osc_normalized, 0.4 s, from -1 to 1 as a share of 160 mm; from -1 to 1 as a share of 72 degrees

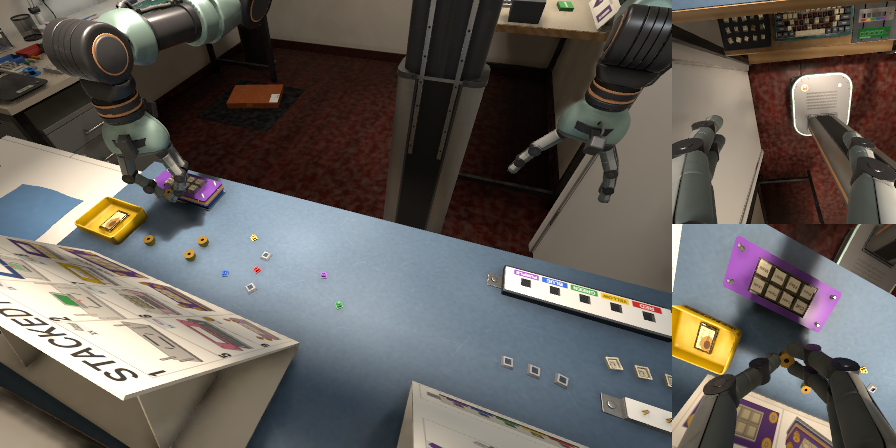R 457 -380 78, 1 0 -100, -47 88 -1, 6, tips 0 -12 145, 12 11 147, -12 11 147. L 173 263 62, -1 -1 -100, -13 -99 1, 126, tips 0 75 145, 12 -74 147, -12 -74 147. Base. Camera 749 74 471, -61 -27 -75, -37 93 -3

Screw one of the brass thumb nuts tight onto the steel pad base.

[-0.243, 0.137, -0.012, -0.005, 0.002, 0.552, 1.00, 0.000, 0.000, 0.000, 0.000, 0.000, 0.000, 0.000, 0.000, 0.000, -0.003, -0.001, 0.001, 0.000, 0.000, 0.000, -1.00, 0.000, 0.000, 0.000, 0.000, 0.000, 0.000, 0.000, 0.000, 0.000, 0.000, 0.000, 0.000]
